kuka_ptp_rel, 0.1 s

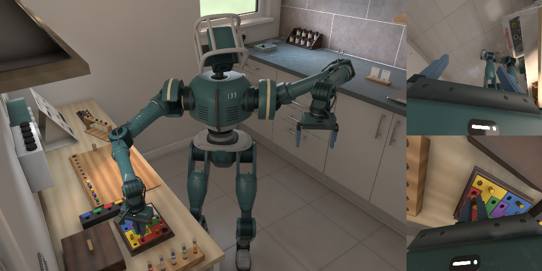R joints 73 35 -81 65 -103 84 41, 574 -257 79, 0 -1 -100, -18 -98 0, 12. L joints -1 116 17 113 120 -93 28, 345 380 355, 0 0 -100, 0 -100 0, 110. Torso joints 382. Base. Camera 1408 141 1013, -85 -14 -51, -14 99 -4

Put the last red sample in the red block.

R: PTP_REL {A1 0.03, A2 -0.05, A3 -0.01, A4 0.01, A5 0.00, A6 0.02, A7 0.06}
R: GRIP(8.0)
